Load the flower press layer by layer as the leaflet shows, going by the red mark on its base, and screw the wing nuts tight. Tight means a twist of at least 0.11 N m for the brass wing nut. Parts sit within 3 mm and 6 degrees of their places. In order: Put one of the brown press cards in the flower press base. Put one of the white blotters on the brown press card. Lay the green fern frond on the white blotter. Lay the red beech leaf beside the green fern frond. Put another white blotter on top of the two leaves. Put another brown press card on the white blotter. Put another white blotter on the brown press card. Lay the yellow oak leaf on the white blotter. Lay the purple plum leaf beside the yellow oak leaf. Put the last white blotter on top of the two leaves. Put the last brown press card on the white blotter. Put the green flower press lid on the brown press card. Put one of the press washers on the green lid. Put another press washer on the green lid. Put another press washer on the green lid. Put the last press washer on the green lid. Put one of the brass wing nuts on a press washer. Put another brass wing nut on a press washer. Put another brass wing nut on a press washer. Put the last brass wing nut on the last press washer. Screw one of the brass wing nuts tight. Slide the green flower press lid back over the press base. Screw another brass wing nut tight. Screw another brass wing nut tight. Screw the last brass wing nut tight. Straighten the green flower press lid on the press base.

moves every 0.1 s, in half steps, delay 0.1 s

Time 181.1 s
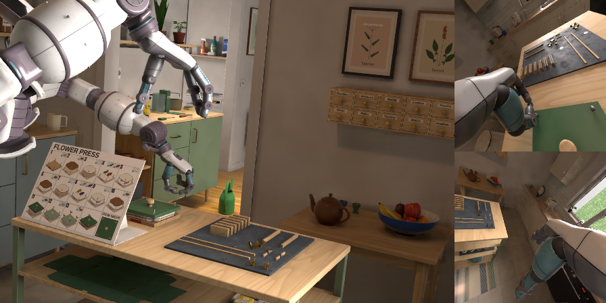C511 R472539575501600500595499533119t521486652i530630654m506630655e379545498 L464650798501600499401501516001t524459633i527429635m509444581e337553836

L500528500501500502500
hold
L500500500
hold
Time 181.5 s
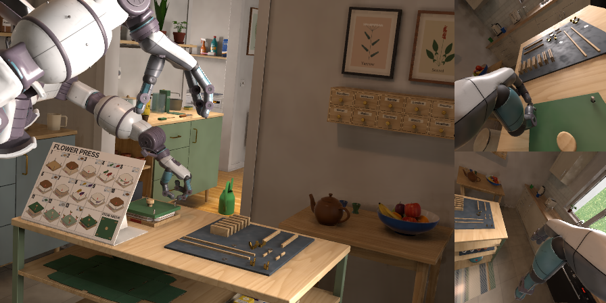C511 R473539575500600500595500533119t521486652i530630654m506630655e379545498 L464653798500600500401500516001t524459633i527429635m509444581e339554836

hold
hold
hold
L501480498513500498500
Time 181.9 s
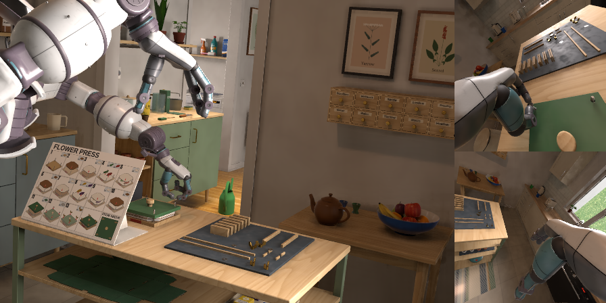C511 R473539575500600500595500533119t521486652i530630654m506630655e379545498 L464653798500600501401500516001t524459633i527429635m509444581e339554836

L501462496524500495500
L502468494531500493500
L501492496533500495500
L501520496522500496500e520504497
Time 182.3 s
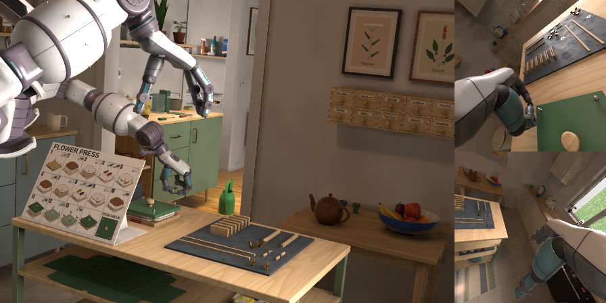C511 R472539575501600500595500533119t521486652i530630654m506630655e379545498 L464648798504597522401500516001t524459633i527429635m509444581e339553836

L502536499
L500528500
L499512502
hold
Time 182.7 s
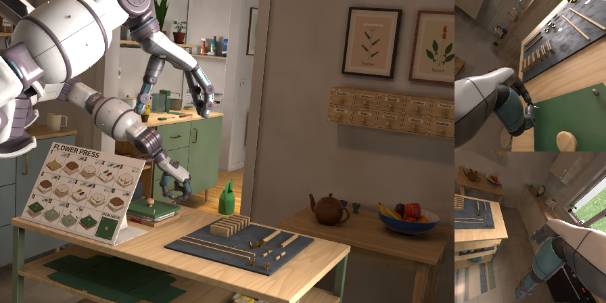C511 R473539575500600500595500533119t521486652i530630654m506630655e379544498 L464653799505597524401501516001t524459633i527429635m509444581e341555836

hold
hold
hold
hold
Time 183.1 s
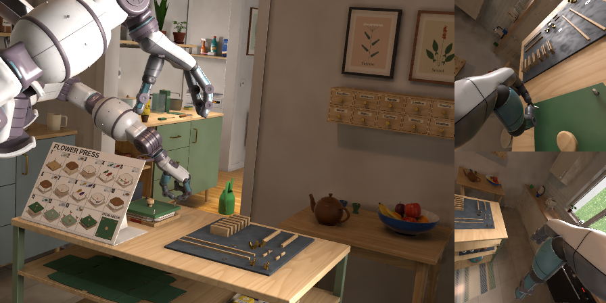C511 R473539575500600500595500533119t521486652i530630654m506630655e379544498 L464653798505597524401501516001t524459633i527429635m509444581e341555836

L500500500
hold
hold
L499480502489500503500
L499462502476500505500
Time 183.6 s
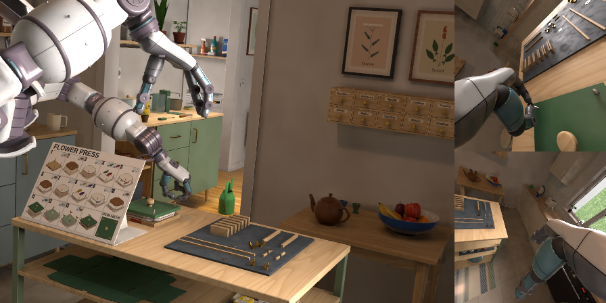C511 R473539575500600500595500533119t521486652i530630654m506630655e379544498 L464653798504597523401500516001t524459633i527429635m509444581e340554836

L499472504469500506500
L499500504469502506500
L501524504480500503500
L501534502
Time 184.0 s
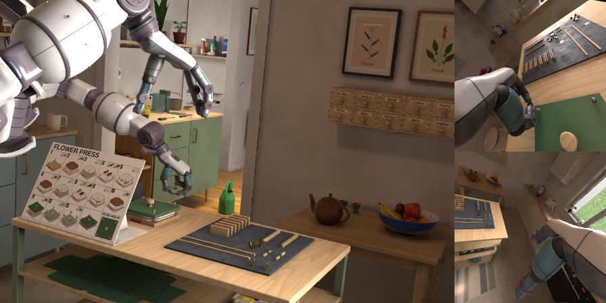C511 R472539575501600500595500533119t521486652i530630654m506630655e379544498 L464650798501600502401501517001t524459633i527429635m509444581e338553836

L501526498
hold
L500500500
Le502492501
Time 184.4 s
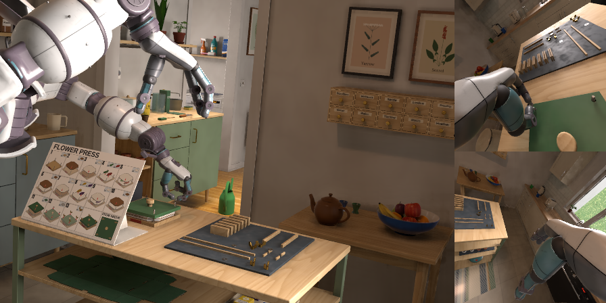C511 R473539575501600500595500533119t521486652i530630654m506630655e379544498 L464654798501600501401501516001t524459633i527429635m509444581e339554836

hold
hold
hold
hold
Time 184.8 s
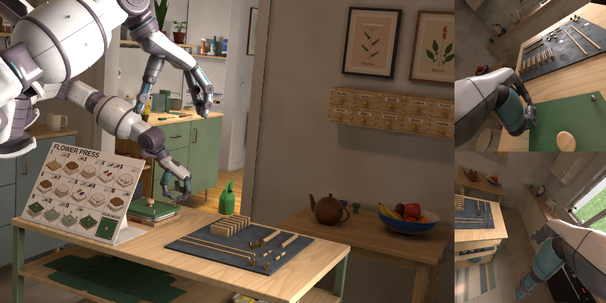C511 R473539575501600500595500533119t521486652i530630654m506630655e379545498 L464654798501600501401501516001t524459633i527429635m509444581e339553836

hold
L500504500509500498500
L501508498518500497500
L501508498515500498500
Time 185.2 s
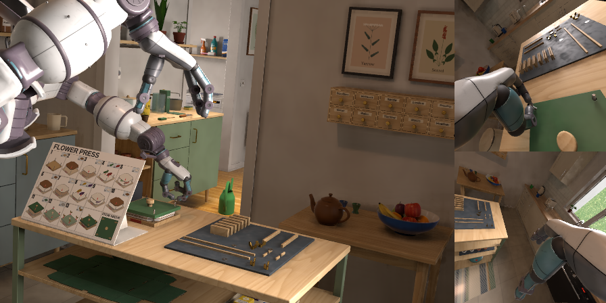C511 R473539575500600500595500533119t521486652i530630654m506630655e379545498 L464655798502600509401501516001t524459633i527429635m509444581e340554836

L502508499509500498500
L500510500
L498510499
hold
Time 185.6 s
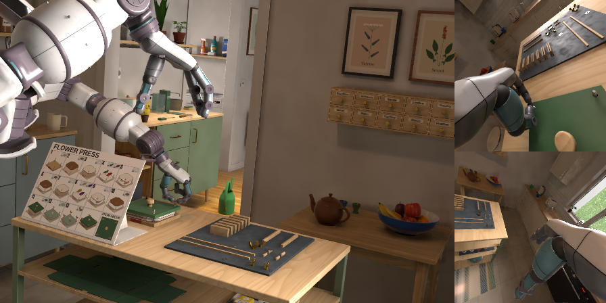C511 R473539575500600500595500533119t521486652i530630654m506630655e379545498 L464657798502599512401500516001t524459633i527429635m509444581e341555836

hold
hold
L500510500
L500518500
L500514500
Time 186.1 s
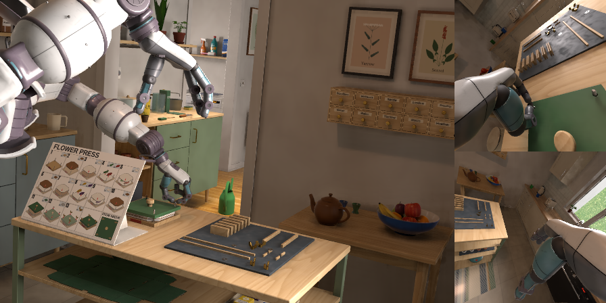C511 R473539575500600500595500533119t521486652i530630654m506630655e379545498 L464659798502599512401500516001t524459633i527429635m509444581e341555836

hold
hold
L500500500
Lt500498499
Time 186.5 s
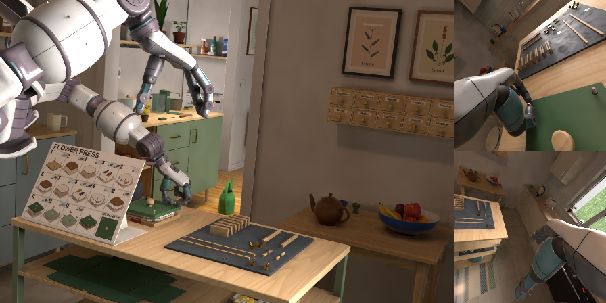C511 R472539575501600500595500533119t521486652i530630654m506630655e379545498 L464659798502599511401501516001t524459633i527429635m509444581e341556836

Lt500499500i500501500
Lt500501500i500499500
hold
Lt500501500i500498500
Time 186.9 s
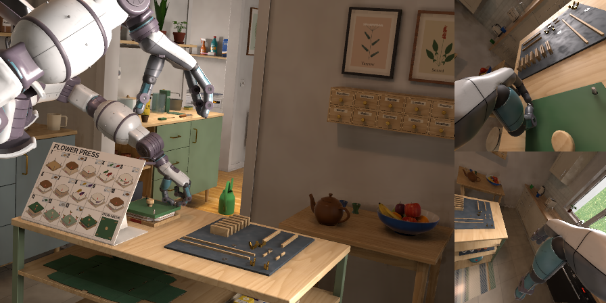C511 R473539575500600500595500533119t521486652i530630654m506630655e379545498 L464659798502599511401500516003t524460633i527429635m509444581e341556836

Lt500502500i499497500m500500501
Lt500505500i499493500m500501506
Lt501508500i499490500m500501509
Lt500506501m500501509
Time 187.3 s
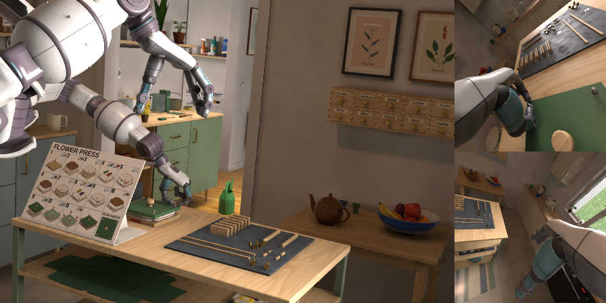C511 R473539575500600500595500533119t521486652i530630654m506630655e379545498 L464659798502599512401500516012t524465633i526420635m509446588e341556836

Lt500503500m500500506
L500498500
L500482500
L500466500m500500501
